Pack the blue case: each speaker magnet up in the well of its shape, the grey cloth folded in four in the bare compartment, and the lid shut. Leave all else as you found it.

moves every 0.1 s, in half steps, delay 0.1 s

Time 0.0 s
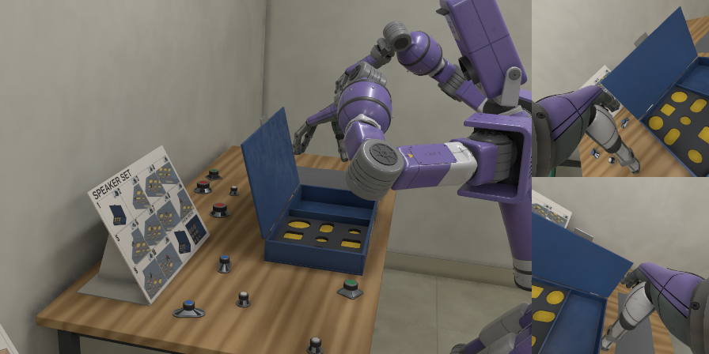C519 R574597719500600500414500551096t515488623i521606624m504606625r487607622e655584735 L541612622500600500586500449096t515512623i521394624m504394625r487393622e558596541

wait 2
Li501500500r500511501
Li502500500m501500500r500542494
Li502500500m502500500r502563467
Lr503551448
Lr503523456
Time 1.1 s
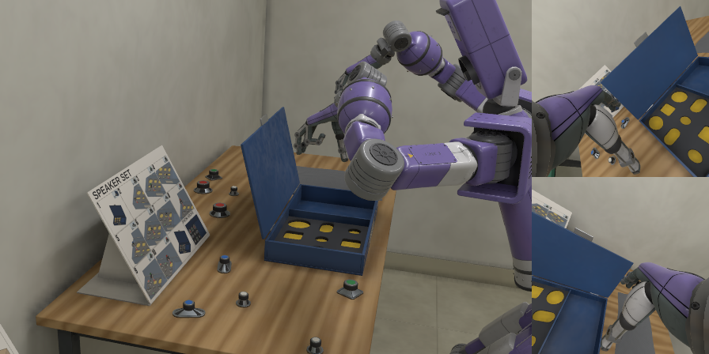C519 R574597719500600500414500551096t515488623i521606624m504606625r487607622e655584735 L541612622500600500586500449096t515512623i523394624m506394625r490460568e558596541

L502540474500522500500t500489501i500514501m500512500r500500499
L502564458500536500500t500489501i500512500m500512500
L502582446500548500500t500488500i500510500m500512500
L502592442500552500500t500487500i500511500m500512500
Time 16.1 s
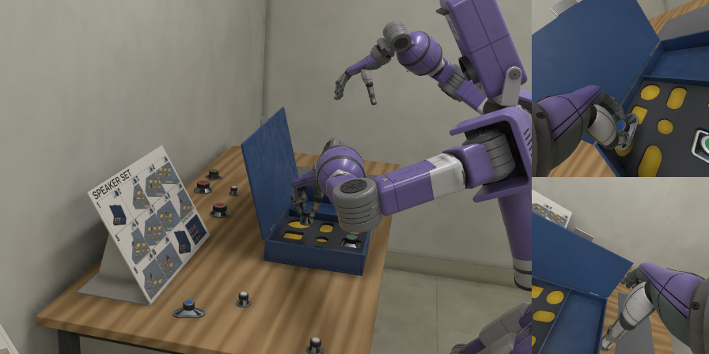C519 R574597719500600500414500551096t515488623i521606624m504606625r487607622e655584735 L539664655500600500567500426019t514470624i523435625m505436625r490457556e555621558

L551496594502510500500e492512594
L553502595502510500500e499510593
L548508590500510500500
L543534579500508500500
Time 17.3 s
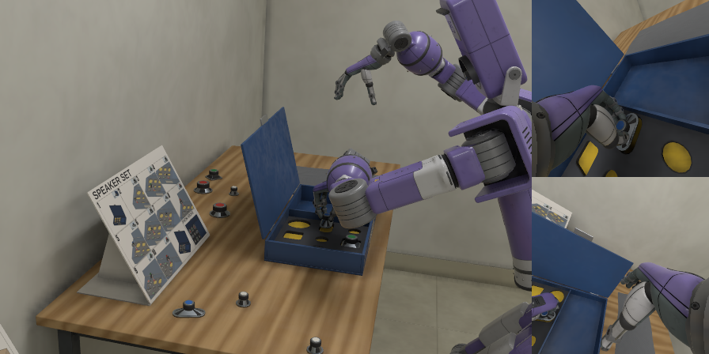C519 R574597719500600500414500551096t515488623i521606624m504606625r487607622e655584735 L556680686500600500559500419019t514470624i523435625m505436625r490457556e558633591

hold
hold
L500502498
L502506498500502500500
L502510498t500483494i499510497e498498498
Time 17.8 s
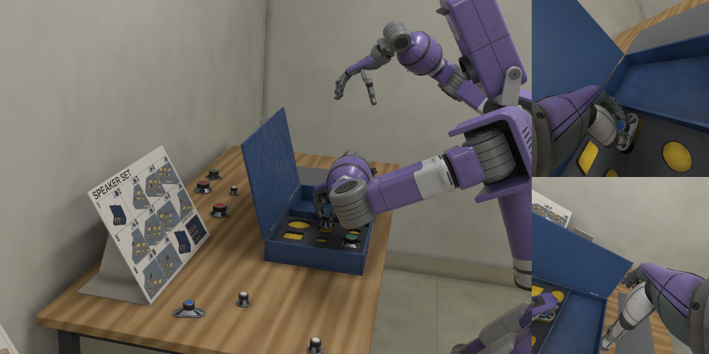C519 R574597719500600500414500551096t515488623i521606624m504606625r487607622e655584735 L555680685500600500559500419019t514470624i523435625m505436625r490457556e558633590

L502510498500502500500
L500510498
L502512498
L500510500
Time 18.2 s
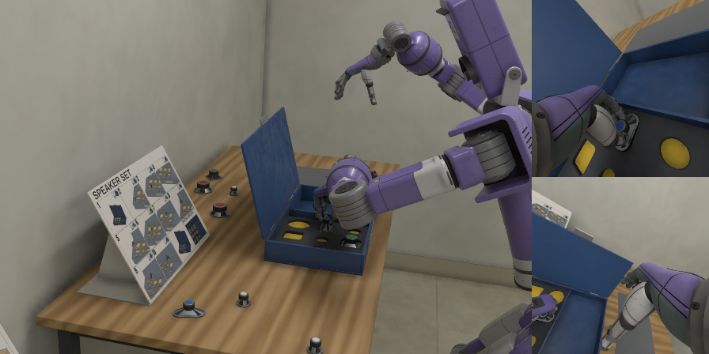C519 R574597719500600500414500551096t515488623i521606624m504606625r487607622e655584735 L556682685500600500557500418019t513470624i523436625m505436625r490457556e558633590

L500512500
hold
L498508498
Lt501491498i500505499m500505498
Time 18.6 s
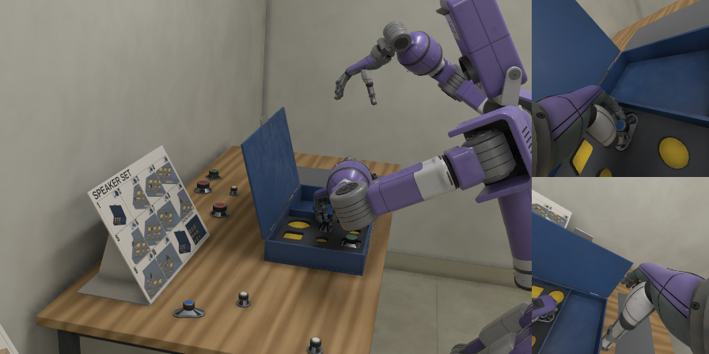C519 R574597719500600500414500551096t515488623i521606624m504606625r487607622e655584735 L556684685500600500557500418019t513469623i524435625m505436625r490457556e558634590

Lt500499500i500499500m500501500
Lt500501500m500499500
Lt500501500i500498500m500498500
Lt500501500i500498500m500498500
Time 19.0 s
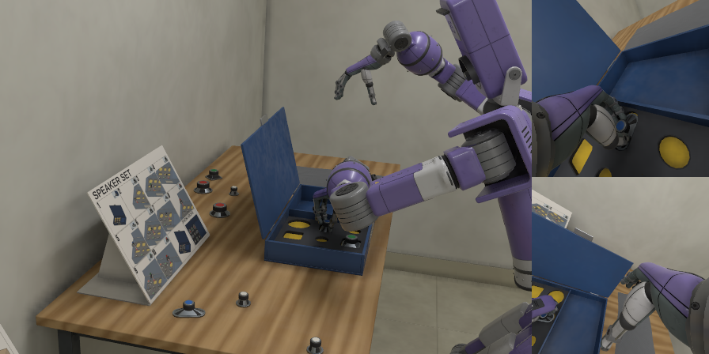C519 R574597719500600500414500551096t515488623i521606624m504606625r487607622e655584735 L556685685500600500557500418022t513472624i524434625m505435625r490457556e558634590

hold
hold
Lt500501500i500501500m500499500r500500501
Lt501502500i499500500m500498500r500501505
Li500499500m501498500r500503506
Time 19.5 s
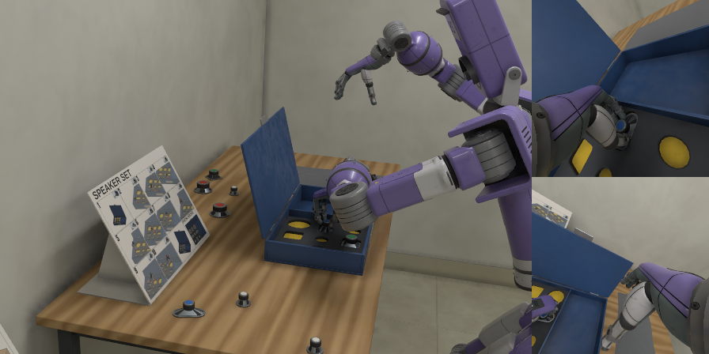C519 R574597719500600500414500551096t515488623i521606624m504606625r487607622e655584735 L556685685500600500557500418024t513472624i524432625m505433625r490457556e558634590

Lr500502506
Lt501501500r500501504
Lr500500503
L500486500r500500503
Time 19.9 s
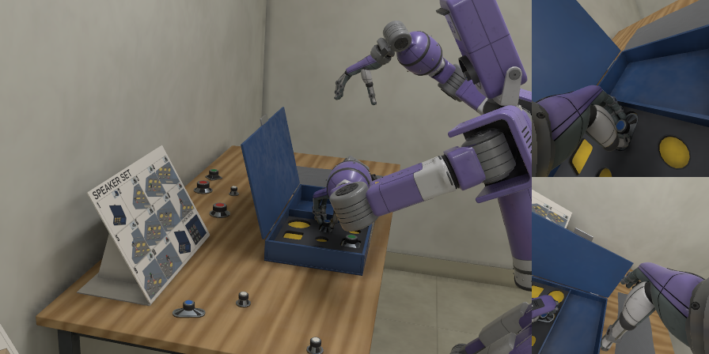C519 R574597719500600500414500551096t515488623i521606624m504606625r487607622e655584735 L556685685500600500557500418028t514474624i524431625m506431625r490460563e558634590

L500460500
L498434498
L499414496e480458501
L489418478500498500500t500505501i500495501m500495500e478456487
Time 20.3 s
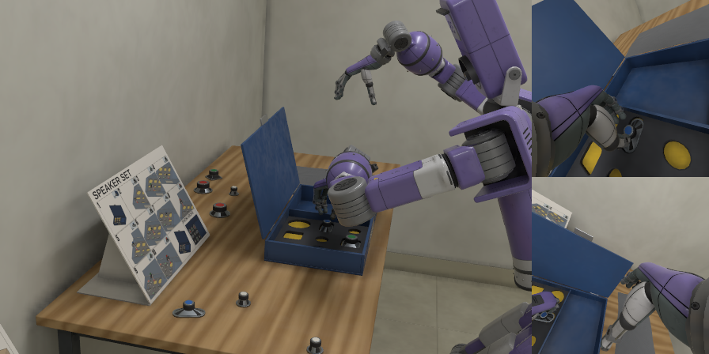C519 R574597719500600500414500551096t515488623i521606624m504606625r487607622e655584735 L556675685500600500557500418028t515475624i524431625m506431625r490460566e557631590

L473430452500492500500
L460456427500486500500i500496500
L454482414498484500500
L449500408498482500500
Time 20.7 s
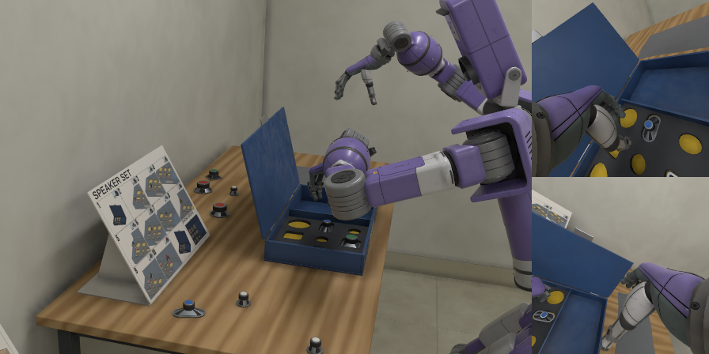C519 R574597719500600500414500551096t515488623i521606624m504606625r487607622e655584735 L550662674500600501563501422037t515479625i524427626m506426625r490460566e553624582

L447506405500482500500e505490410
L449506408500482500500e509482412
L451504408498484500500
L449506406498484500500
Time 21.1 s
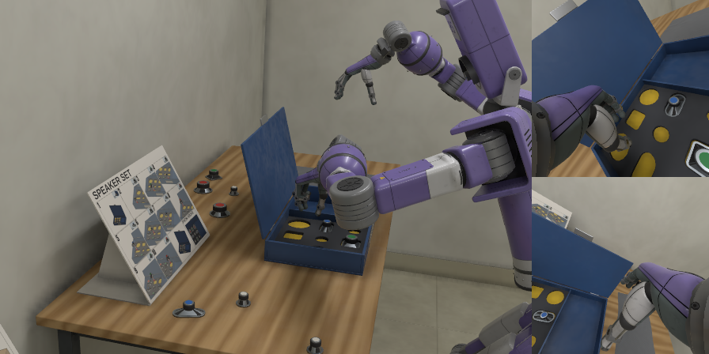C519 R574596719500600500414500551096t515488623i521606624m504606625r487607622e655584735 L538663654499600500573501431038t515479625i524426625m506426625r490460566e554622563

L447506407500482500500
L447506409500482500500
L446504411500484500500
L443504409500482500500
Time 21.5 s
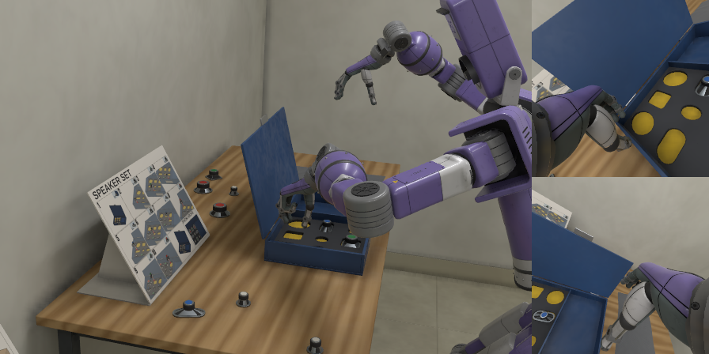C519 R574597719500600500414500551096t515488623i521606624m504606625r487607622e655584735 L527664634500600500581500441038t515479625i524426625m506426625r490460566e558618546

L438502412500482500500e524472447
L436504414498482500500e521472455
L433502418500482500500
L431502419500482500500
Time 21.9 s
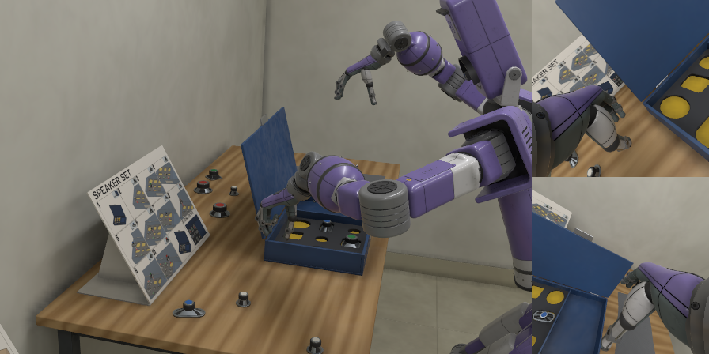C519 R574597719500600500414500551096t515488623i521606624m504606625r487607622e655584735 L514665615500600500588500452038t515479625i524426625m506426625r490460566e563613534

L431500421500484500500
L426500423500484500500
L424500424500482500500
L424500426500482500500
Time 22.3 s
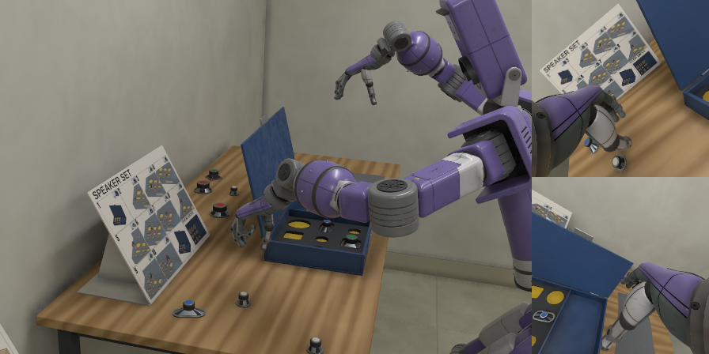C519 R574597719500600500414500551096t515488623i521606624m504606625r487607622e655584735 L498665598500600500593500463038t515479625i524426625m506426625r490460566e567610529

L424500426500482502500
L424502428500482502500
L424504428498482502500e485500520
L425514430498482500500
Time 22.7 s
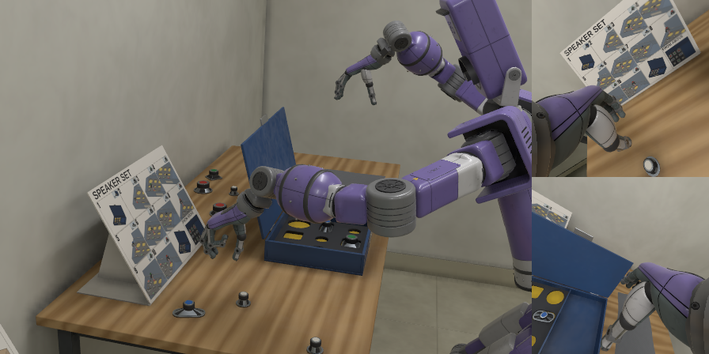C519 R574597719500600500414500551096t515488623i521606624m504606625r487607622e655584735 L482665582500600501597500476038t515479625i524426625m506426625r490460566e566611530

L429526435500482502500
L441540445500484502500
L456542457500488502500
L472536474500492502500
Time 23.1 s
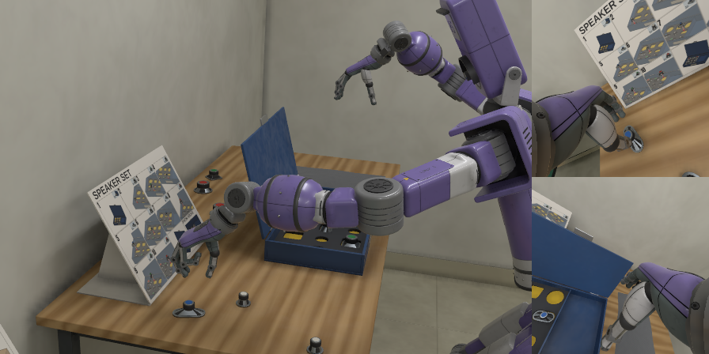C519 R574597719500600500414500551096t515488623i521606624m504606625r487607622e655584735 L468671569500600500599500488038t515479625i524426625m506426625r490460566e562613537

L484524486498494502500
L493514493
L496506497
L498502502500500500500
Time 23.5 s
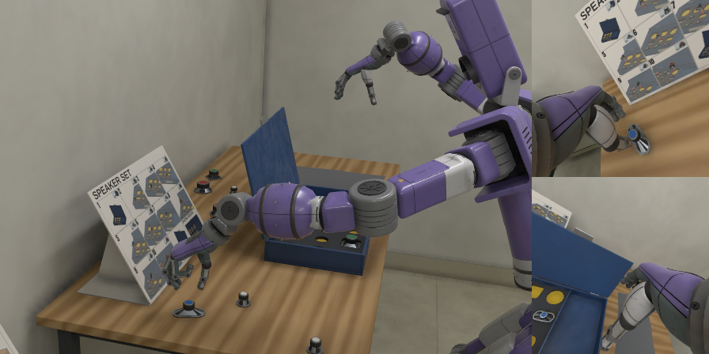C519 R574597719500600500414500551096t515488623i521606624m504606625r487607622e655584735 L465676566500600500600500492038t515479625i524426625m506426625r490460566e560616541

L500500502
hold
hold
hold
L500526500
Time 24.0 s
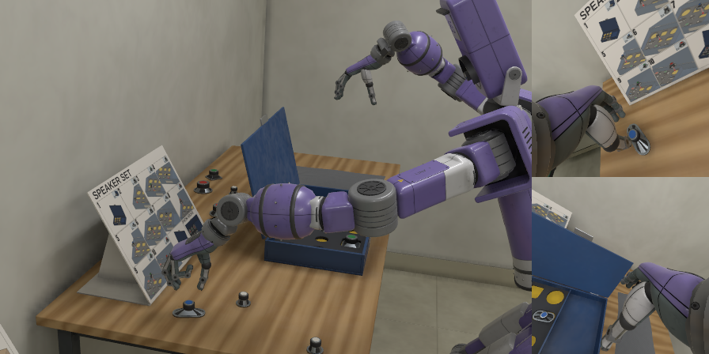C519 R574597719500600500414500551096t515488623i521606624m504606625r487607622e655584735 L465676566500600500600500492038t515479625i524426625m506426625r490460566e560616542

L500552500
L500558500
L500548500t500494500i500502500m500503500
L500530498t500489500i500508500m500509500
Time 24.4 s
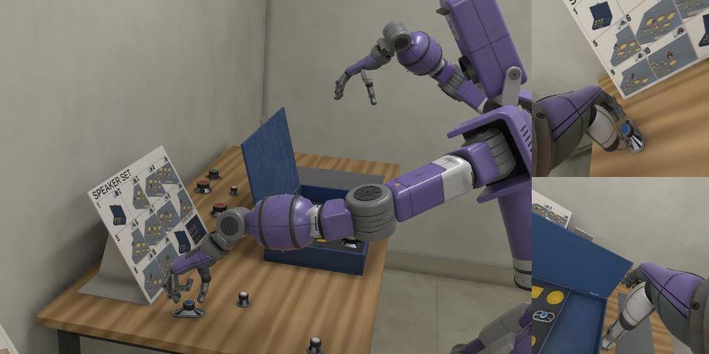C519 R574597719500600500414500551096t515488623i521606624m504606625r487607622e655584735 L465685566500600500600500492038t515479625i524426625m506426625r490460566e559620544

L500516500i500512500m500512500
L500504500i500511500m500511500
Lt501498499i500501500m500501499
Lt501489497i499501499m500502498r500500499
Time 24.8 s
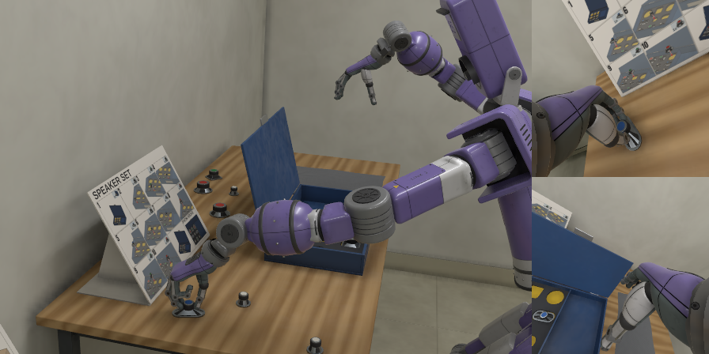C519 R574597719500600500414500551096t515488623i521606624m504606625r487607622e655584735 L465688566500600500600500492021t514472625i524435626m506436626r490460566e559621546

Lt502481494i499504498m500505497r500500497
Lt502477492i498509497m499509496
Lt502480493m499510496r500500497
Li498510497r500500497
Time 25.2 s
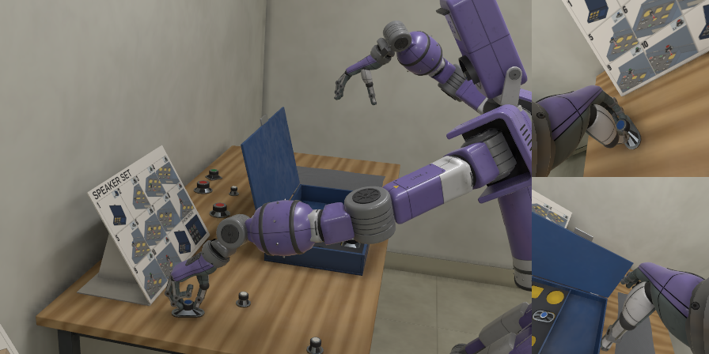C519 R574597719500600500414500551096t515488623i521606624m504606625r487607622e655584735 L465689566500600500600500492019t515469624i524434625m506435625r490460563e559621546

hold
L500496500r500500497
L500474500
L500446500r500499497
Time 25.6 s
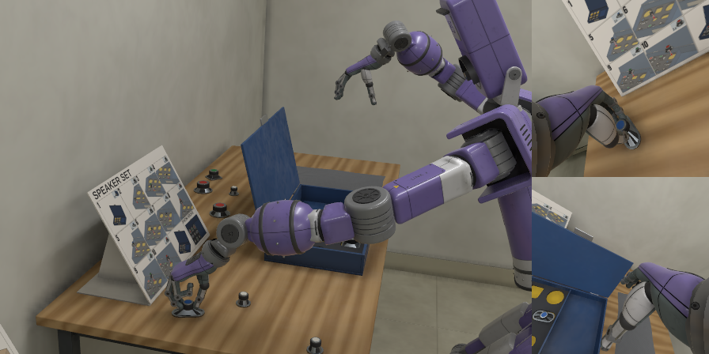C519 R574597719500600500414500551096t515488623i521606624m504606625r487607622e655584735 L465688566500600500600500492019t515469624i524434625m506435625r490460560e559621546

L505422505e505460468
L514414514500504500500
L534428531500520500500r500499498
L551448550500540498500
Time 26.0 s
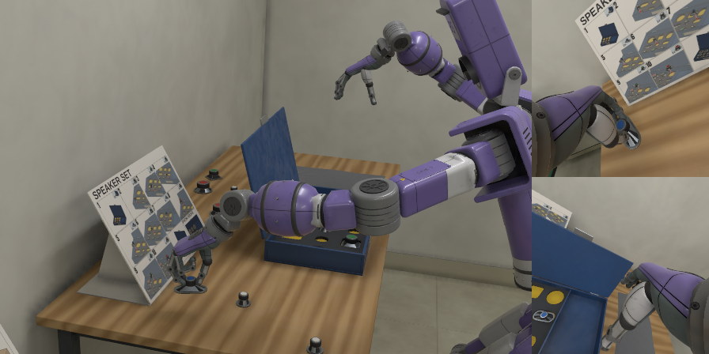C519 R574597719500600500414500551096t515488623i521606624m504606625r487607622e655584735 L467672568499600500599501489019t515469624i524434625m506435625r490459557e560614540

L567470564500552498500
L576486574502556498500
L578496576502556500500
L576496574500554500500
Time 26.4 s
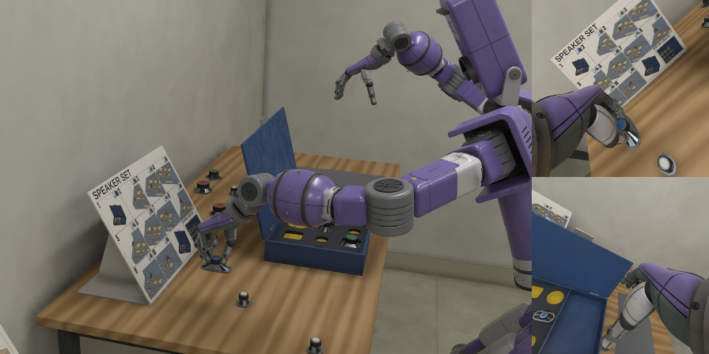C519 R574597719500600500414500551096t515488623i521606624m504606625r487607622e655584735 L482666582500600500589500454019t515469624i524434625m506435625r490458556e565611531

L578496576500554498500
L580496578500556498500
L580496576502556498500e498498502
L580496576502556498500e493502509
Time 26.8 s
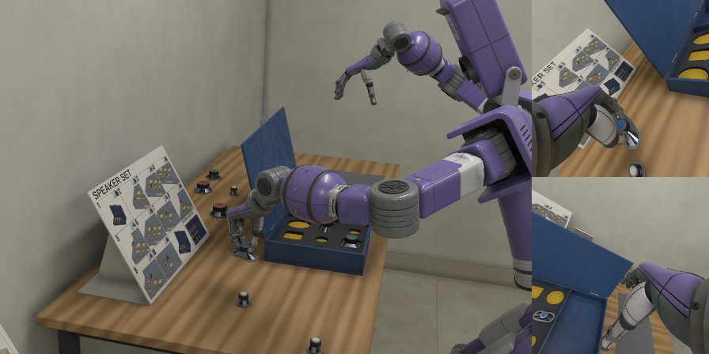C519 R574597719500600500414500551096t515488623i521606624m504606625r487607622e655584735 L496665596499600499568500426019t515469624i524434625m506435625r490458556e567611529

L578496576500556498500e490506515
L580496578500556498500
L576494576500554500500
L576496576502554500500
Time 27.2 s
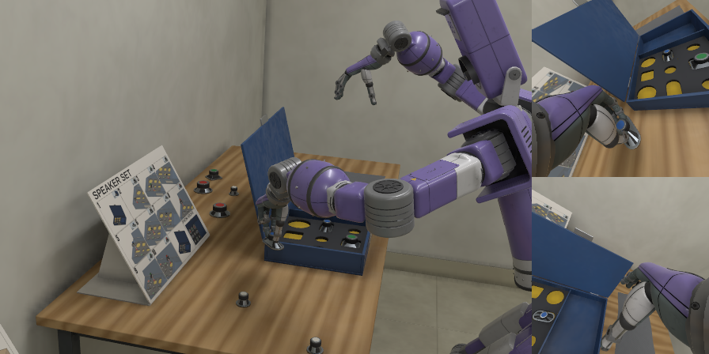C519 R574597719500600500414500551096t515488623i521606624m504606625r487607622e655584735 L515664614500600500528500404019t515469624i524434625m506435625r490458556e565612531

L578496576502554498500t501481494i499511497r500499500
L578496574500554498500
L576500574500556500500e472516556
L571510569500554500500e476518557
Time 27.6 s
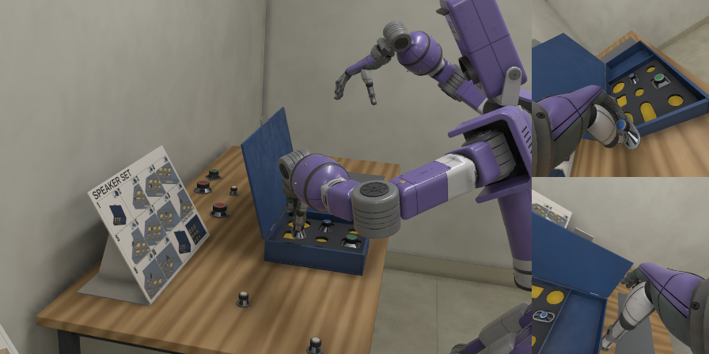C519 R574597719500600500414500551096t515488623i521606624m504606625r487607622e655584735 L532663630500600500488500401019t514469624i524434625m506435625r490457556e561616540

L560532559500544500500e482526556
L542554543500528498500e492530541
L527566524500514498500
L511560510500504500500
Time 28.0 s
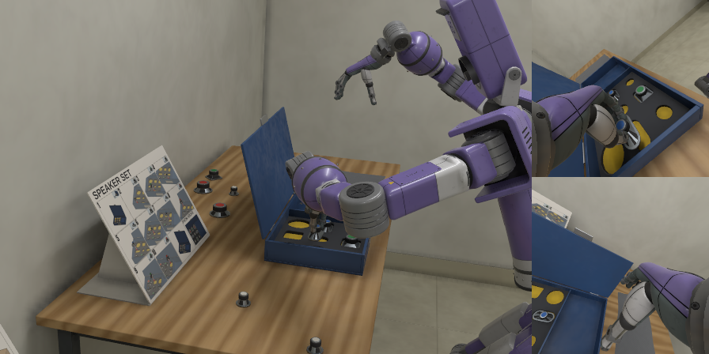C519 R574597719500600500414500551096t515488623i521606624m504606625r487607622e655584735 L543672641500600500460500408019t514469624i524435625m506435625r490457556e557621551

L502542502
L500522500
L500510498
hold
